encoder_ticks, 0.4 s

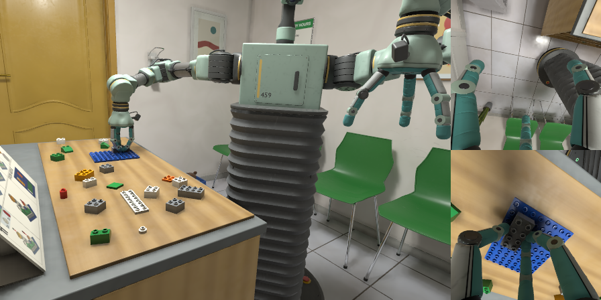R joints 91 125 -108 118 -128 91 100, 115 -594 36, -2 -3 -100, 67 74 -4, 18, tips 0 -39 146, 5 3 145, -5 3 145. L joints 104 44 -88 102 -120 124 -73, 481 226 250, 0 0 -100, 0 -100 0, 142, tips 0 82 147, 71 -41 147, -71 -41 147. Torso joints 339. Base. Camera 1025 23 298, -95 -20 -23, -22 97 6
3086,3470,814,3394,594,3079,3189,18,0,-39,146,5,3,145,-5,3,145,3233,2546,1051,3210,678,3456,1212,142,0,82,147,71,-41,147,-71,-41,147,339,0,0,2048

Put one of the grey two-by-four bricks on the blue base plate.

3098,3466,779,3382,592,3052,3196,29,0,-9,134,-25,-15,117,26,-15,117,3234,2544,1050,3209,678,3457,1213,142,0,82,147,71,-41,147,-71,-41,147,339,0,0,2048
